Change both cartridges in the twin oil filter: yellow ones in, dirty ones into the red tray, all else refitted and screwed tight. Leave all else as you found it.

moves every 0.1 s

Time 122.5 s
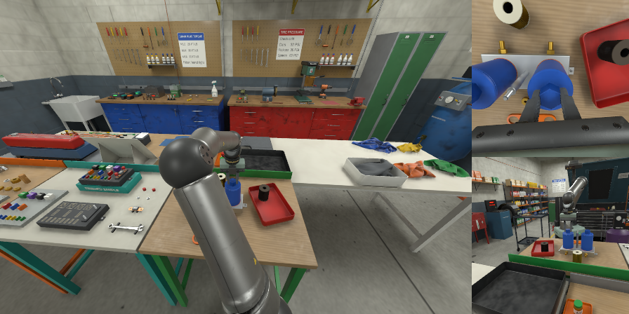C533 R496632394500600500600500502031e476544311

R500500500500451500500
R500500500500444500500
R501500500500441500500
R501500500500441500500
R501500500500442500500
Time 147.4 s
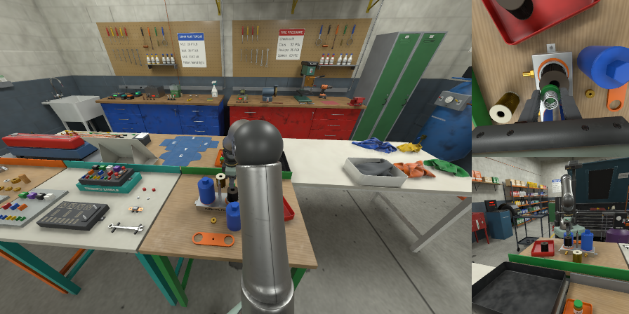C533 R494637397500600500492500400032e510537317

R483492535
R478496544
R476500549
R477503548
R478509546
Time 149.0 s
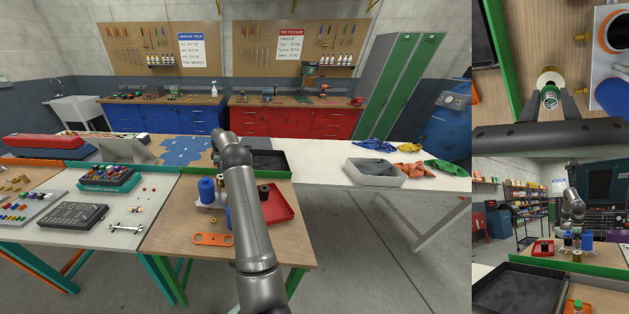C533 R477645432500600500492500400032e499566347

R500516500
R500514500
R500511499
R500509499
R500507500
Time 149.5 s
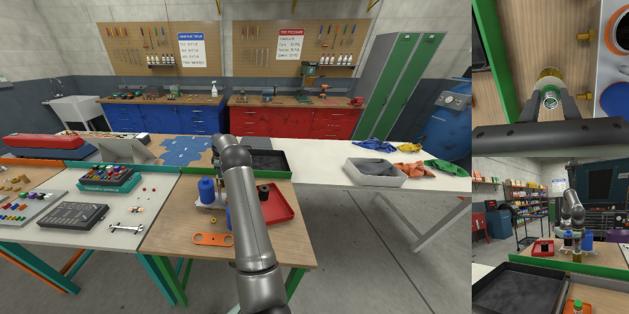C533 R477652432500600500492500400032e499568348

R500505501
hold
R500501500
hold
R500501500500500500518
hold
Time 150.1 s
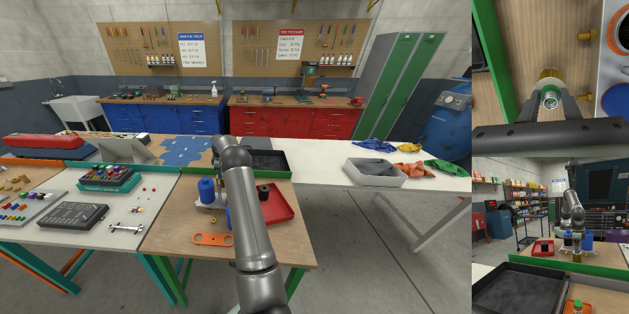C533 R477653432500600500492500400034e499569348

hold
hold
R500499500
R500495500
R500490500
R500482500
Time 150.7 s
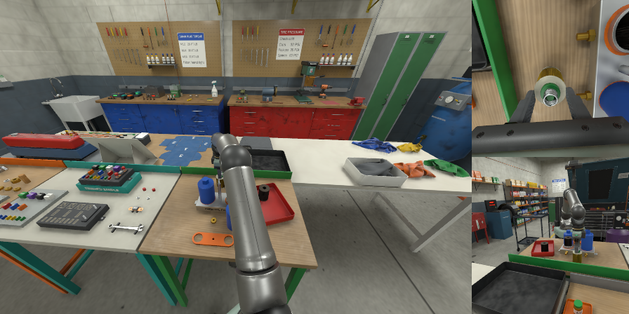C533 R477650432500600500492500400050e499568348

R501474499500500500524
R504466491
R509464482
R515470470
R519479461499500500500
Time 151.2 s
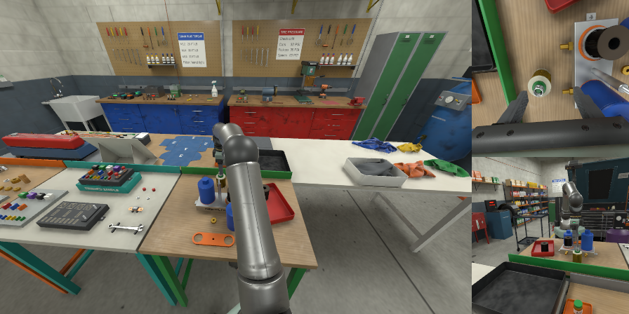C533 R482634422500600501492501400074e502556338

R522487456
R523495455
R522504455
R521512457
R517522466
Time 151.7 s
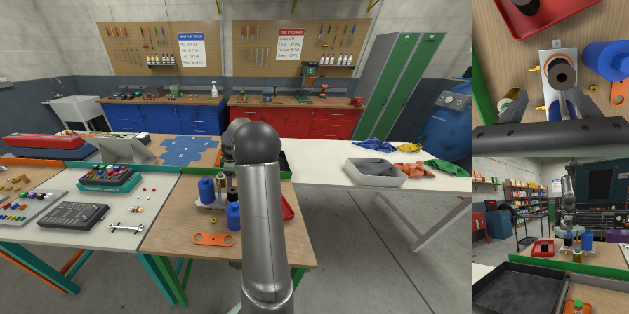C533 R494635398500600500492500400074e509539319

R511528477
R505528489
R502525497
R500519500
R500512500
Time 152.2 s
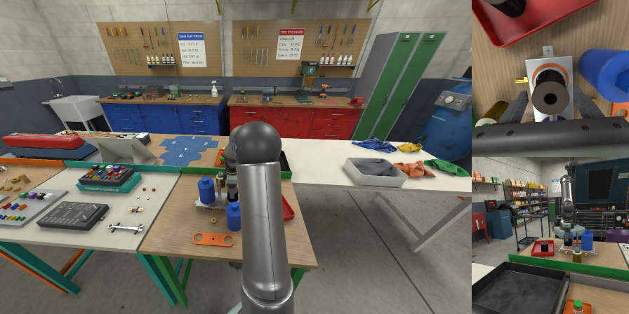C533 R496648394500600500492500400074e510539320

R500505500
hold
R500500500500500500478
hold
hold
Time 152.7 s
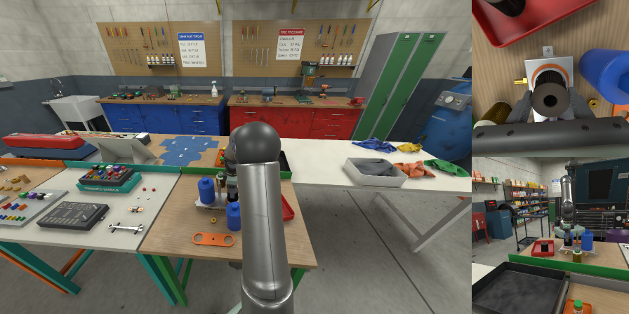C533 R496649394500600500492500400057e510540320

hold
hold
R500500500500500500494
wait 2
R500495500
R500488500
R500476500
R500468500
R500464500
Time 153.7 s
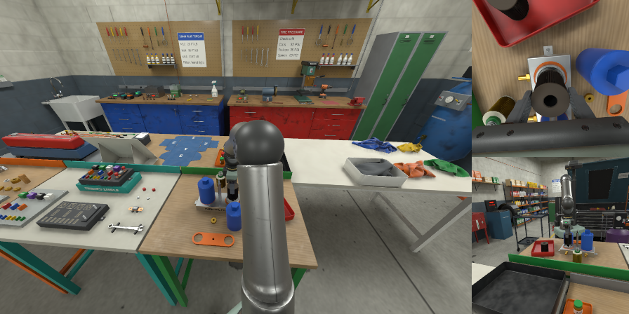C533 R496642394500600500492500400057e511537316

R501466500
R509474498
R521484495
R535496492
R545505489
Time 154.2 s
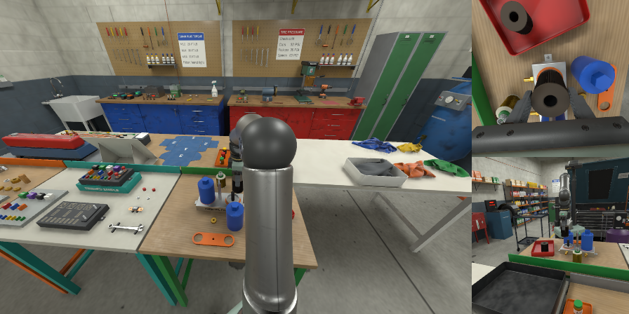C533 R505628392500600500492500400057e514533309

R549510488
R549513488
R548516488
R547519488
R545520489
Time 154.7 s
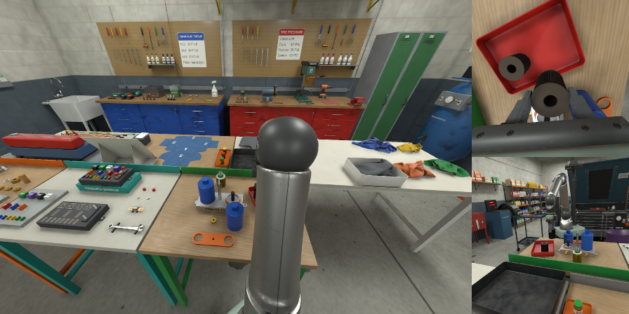C533 R531636385500600500492500400057e521533307

R541520490
R529518493
R517514496
R507507498
R502501499
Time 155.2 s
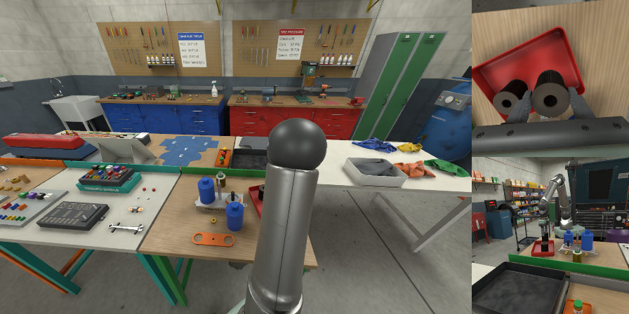C533 R545645382500600500492500400057e526534310

hold
hold
R500508500
R500517500
R500525500
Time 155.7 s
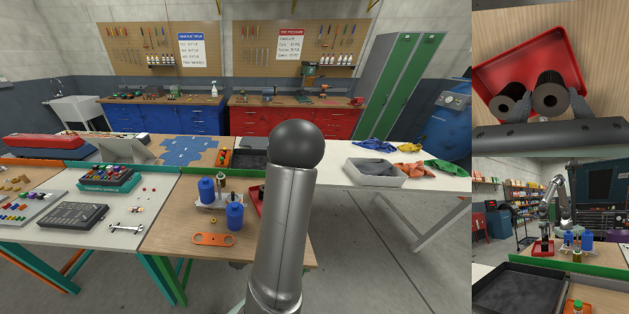C533 R545648382500600500492500400057e526535312

R500527500
R500523499
R500515500
R500507500
hold
R500501500
hold
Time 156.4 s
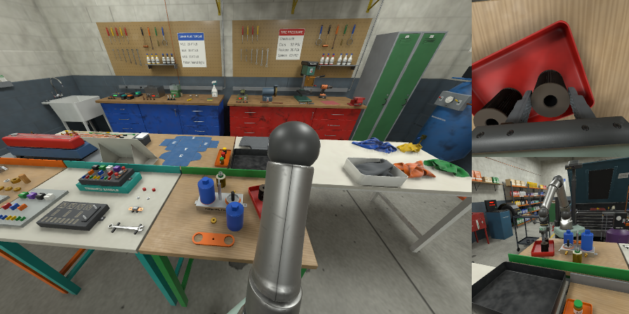C533 R545658382500600500492500400057e528538317

R500501500500500500517
hold
hold
hold
hold
R500498500
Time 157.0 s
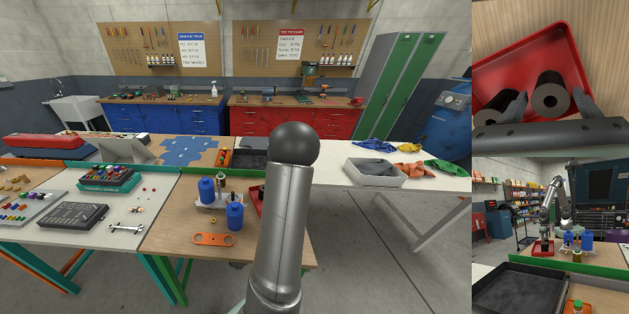C533 R545658381500600500492500400074e528538318

R500494500
R500485500
R498477501
R491479506
R482485514
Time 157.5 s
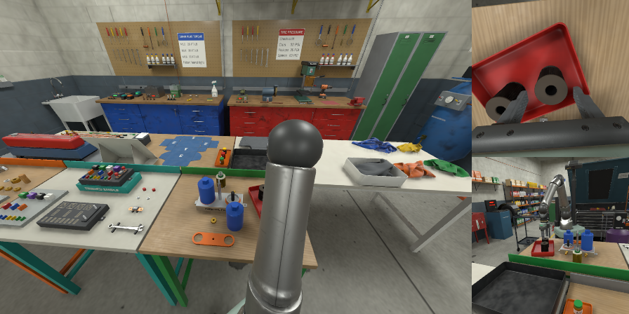C533 R544650383500600500492500400074e526536314

R471489522
R464490527
R461492529
R460493529
R460494529
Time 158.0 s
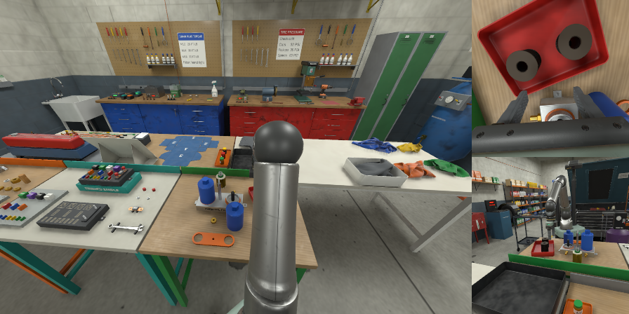C533 R525645397500600499492499400074e519539320

R460494529
R460494530
R459495530
R460496529
R460496529
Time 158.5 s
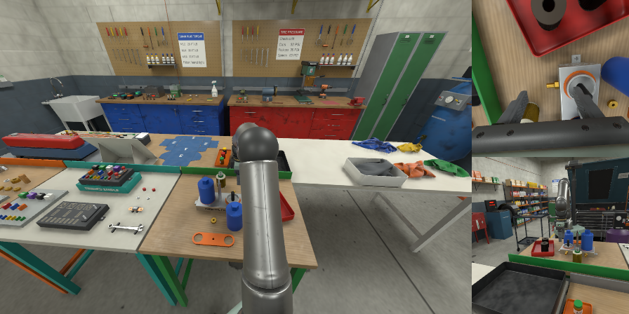C533 R505642411500600499492499400074e511547331

R460497530
R460498530
R462499529
R465501526
R474503519
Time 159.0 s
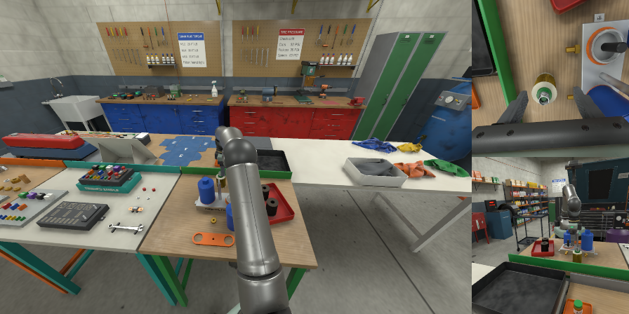C533 R483641428500600499492499400074e501562343

R484505512
R493503505
hold
hold
hold
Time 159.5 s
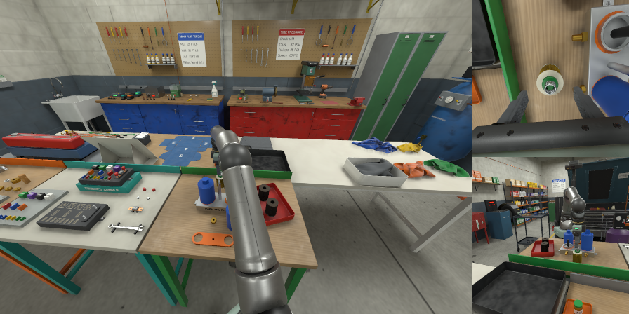C533 R477642432500600500492500400074e499566346

R500509501
R500519500
R500528500
R500531500e495508504
R500529500
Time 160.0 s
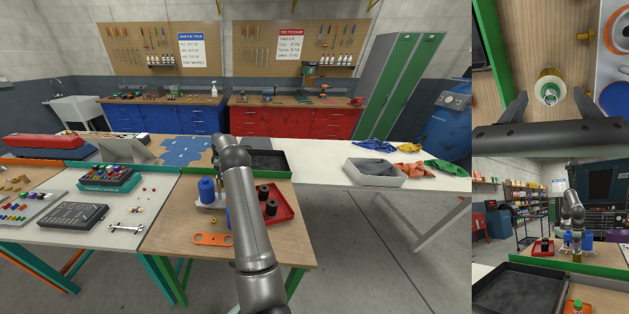C533 R477653432500600500492500400074e498569348

R500522500
R501511500
R501504500
hold
R500500500500500500478
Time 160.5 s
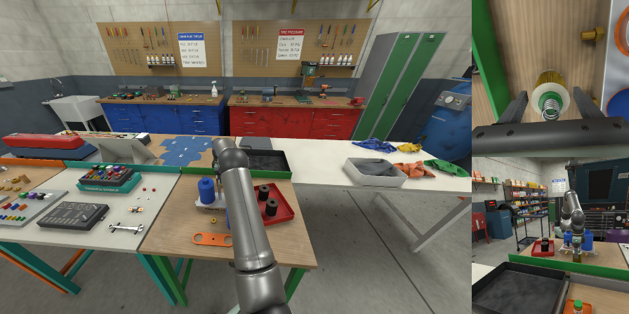C533 R477659432500600500492500400074e497571349

hold
hold
hold
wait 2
R500493499500500500493
R501485497
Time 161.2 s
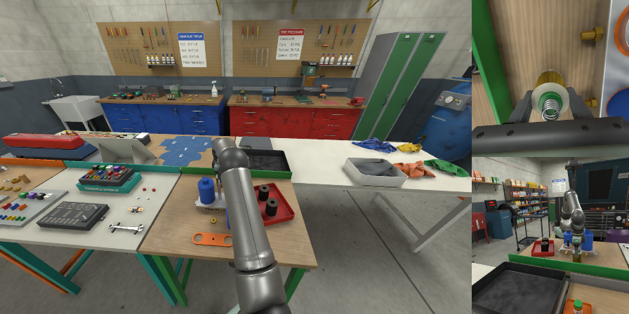C533 R477658432500600500492500400054e497570349

R506476489500500500493
R511469479
R515465471
R516465467
R517467464
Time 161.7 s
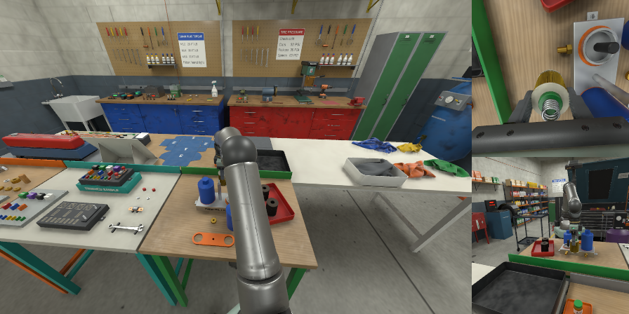C533 R483642420500600500492500400053e502554336

R518468463
R519470462
R520474461
R518484464
R516494470
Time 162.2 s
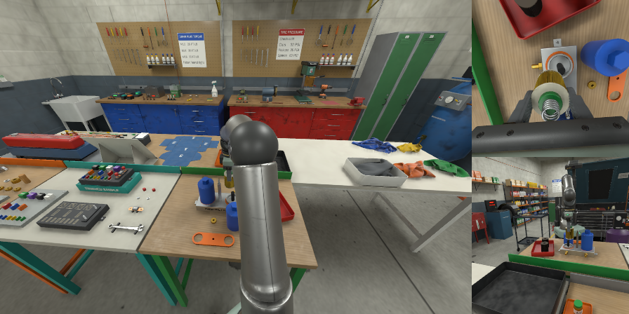C533 R493628400500600500492500400053e508537316

R510505481
R504510491500500500500
R501508498
hold
R500500500
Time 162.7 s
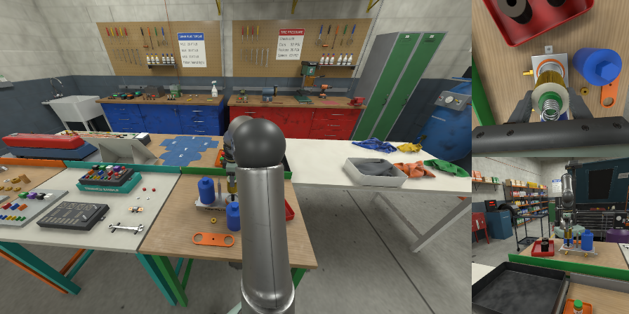C533 R496631394500600500492500400053e509535312

hold
hold
R500504500
R500509500
R500511500
R500512499
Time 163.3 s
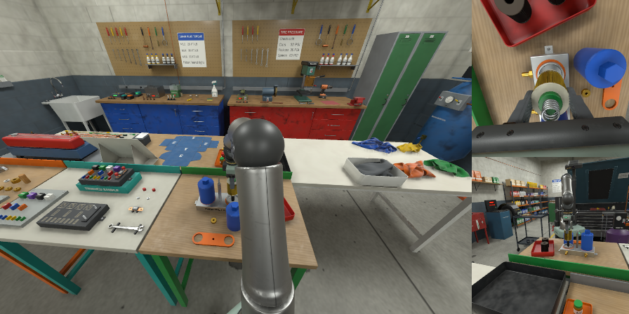C533 R496634394500600500492500400053e509536314

R500518500
R500524500
R500527500
R500525500
R500519500
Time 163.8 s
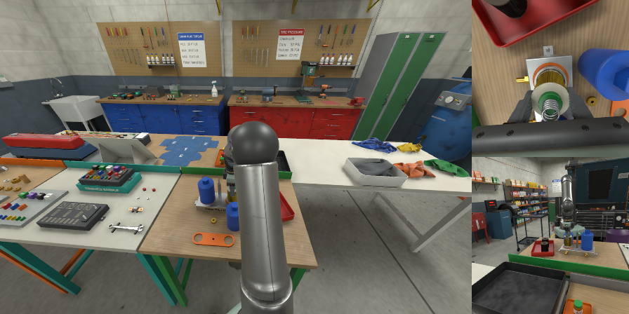C533 R496648394500600500492500400053e508539319

R500512500
R500505500
hold
hold
R500501500500500500521
hold
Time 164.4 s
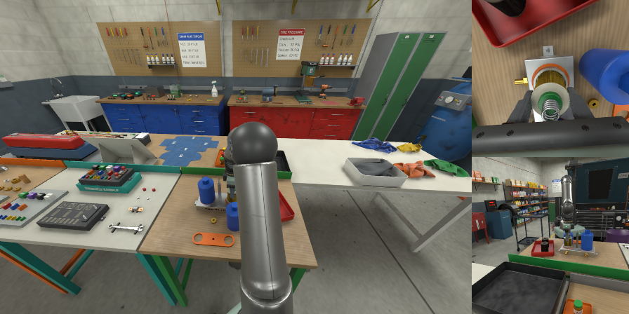C533 R496649394500600500492500400070e508540320

hold
R500500500
R500496500
R500488500
R500475500
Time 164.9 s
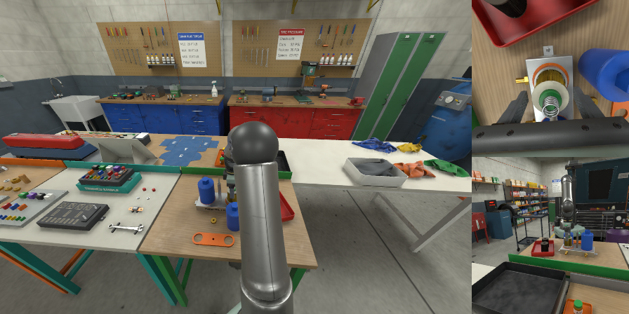C533 R496646394500600500492500400074e508539319

R500462500
R501459495500493500476
R501466486500480500500
R502476473500469500500
R504486460500462500500
